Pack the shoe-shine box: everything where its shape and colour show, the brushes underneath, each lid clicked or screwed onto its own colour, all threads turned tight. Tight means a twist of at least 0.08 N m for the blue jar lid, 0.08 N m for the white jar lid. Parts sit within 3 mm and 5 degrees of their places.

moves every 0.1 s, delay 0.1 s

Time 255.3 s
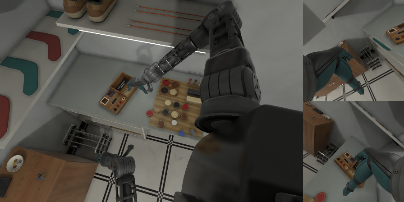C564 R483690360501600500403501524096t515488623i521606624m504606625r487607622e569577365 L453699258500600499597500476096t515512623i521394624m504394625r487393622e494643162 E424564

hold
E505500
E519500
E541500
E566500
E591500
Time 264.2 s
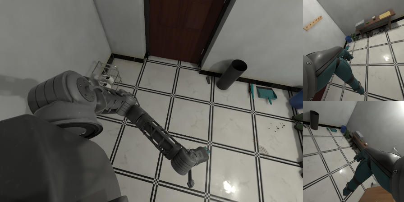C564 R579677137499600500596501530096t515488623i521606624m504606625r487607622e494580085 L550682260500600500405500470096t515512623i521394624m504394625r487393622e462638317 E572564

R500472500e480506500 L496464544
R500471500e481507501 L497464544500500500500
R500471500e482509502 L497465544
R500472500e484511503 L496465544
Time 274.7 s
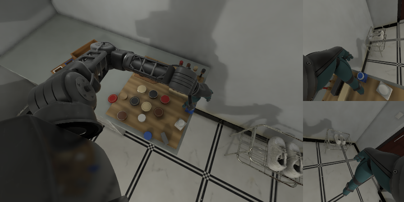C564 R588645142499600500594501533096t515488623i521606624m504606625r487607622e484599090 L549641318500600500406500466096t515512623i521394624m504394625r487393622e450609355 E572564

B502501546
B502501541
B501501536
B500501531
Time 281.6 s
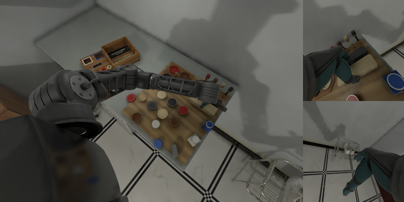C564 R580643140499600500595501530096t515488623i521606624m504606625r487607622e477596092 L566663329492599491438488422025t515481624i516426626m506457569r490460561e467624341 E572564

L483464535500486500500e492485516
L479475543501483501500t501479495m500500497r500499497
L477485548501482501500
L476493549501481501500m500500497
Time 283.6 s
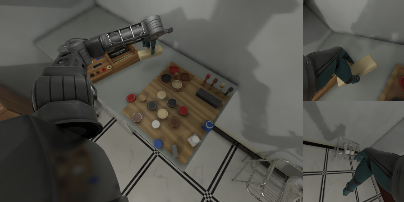C564 R580643140499600500595501530096t515488623i521606624m504606625r487607622e477596092 L491648409503599489541489410025t515481624i516426626m506455563r490457556e419603353 E572564

L446499516500493500500
L446499514500494499500
L445500513500495499500e475507478
L446503511500495500500e477504480
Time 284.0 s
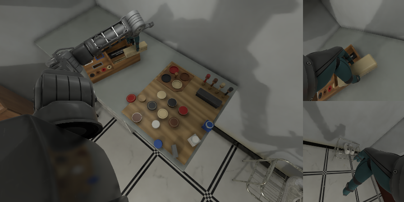C564 R580643140499600500595501530096t515488623i521606624m504606625r487607622e477596092 L468648416506599489550488414025t516481624i516426626m506455562r490457555e408608344 E572564

L450507510500496500500e481504481
L462513508500497500500e487505484
L479519504e494505490
L493517501501499500500e498504495
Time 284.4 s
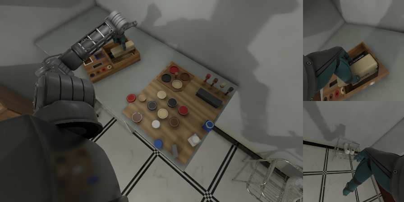C564 R580643140499600500595501530096t515488623i521606624m504606625r487607622e477596092 L449652419507599489554487417025t516481624i516426626m506455562r490457555e399610336 E572564

L499508500
L500502500
hold
Lt501479496
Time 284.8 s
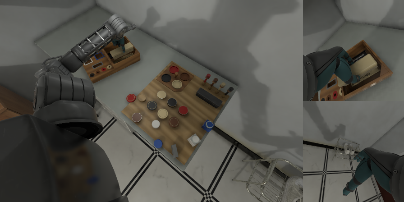C564 R580643140499600500595501530096t515488623i521606624m504606625r487607622e477596092 L448656420507599490555488417025t516481624i516426626m506455562r490457555e399611334 E572564

L501503501500500502500
L501510502501500506500
L500517503501500506500
L500524501
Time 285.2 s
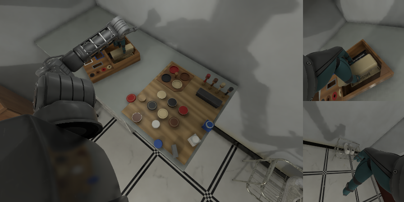C564 R580643140499600500595501530096t515488623i521606624m504606625r487607622e477596092 L449659420502600491555491417025t516481625i516426626m506455562r490457555e399610335 E572564

L500524500500500501500
L500520499
L500513500
hold
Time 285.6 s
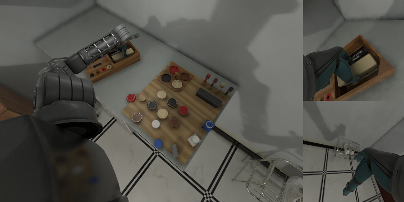C564 R580643140499600500595501530096t515488623i521606624m504606625r487607622e477596092 L448668420500600491555492417025t516481625i516426626m506455562r490457555e401612335 E572564

hold
hold
L500501500e499497501
L500503500
L500504500
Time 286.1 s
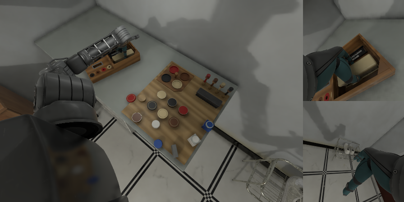C564 R580643140499600500595501530096t515488623i521606624m504606625r487607622e477596092 L448669420500600491555492417025t516481625i516426626m506455562r490457555e401612335 E572564

L500504500
L500504500
L500504501
L500505501
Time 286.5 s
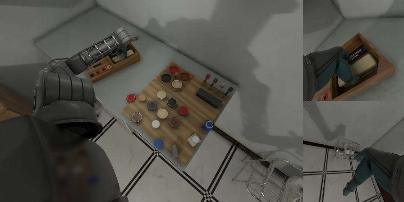C564 R580643140499600500595501530096t515488623i521606624m504606625r487607622e477596092 L448671420500600491555492417025t516481625i516426626m506455562r490457555e401613335 E572564

L500505500
L499505500
L500504500
L500503500
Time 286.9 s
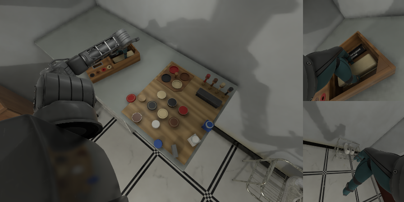C564 R580643140499600500595501530096t515488623i521606624m504606625r487607622e477596092 L448673420500600491555492417025t516481625i516426626m506455562r490457555e402613335 E572564

hold
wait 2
L500500500
hold
hold
